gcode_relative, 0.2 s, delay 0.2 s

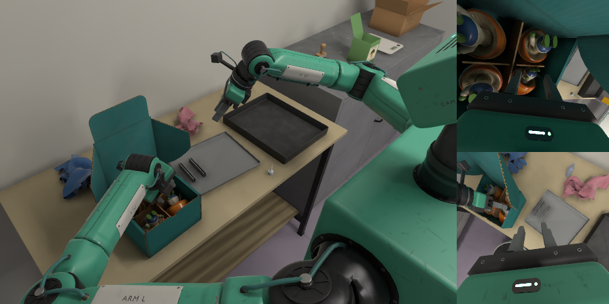R 640 -85 309, 34 33 -88, 65 -76 -3, 35. L 636 122 110, 20 -39 -90, 19 -88 43, 48. Base. Camera 31 467 906, 52 -52 -68, -68 -74 4

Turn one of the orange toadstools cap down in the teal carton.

T2 G91 G1 X0.1 Y0.5 Z-0.3
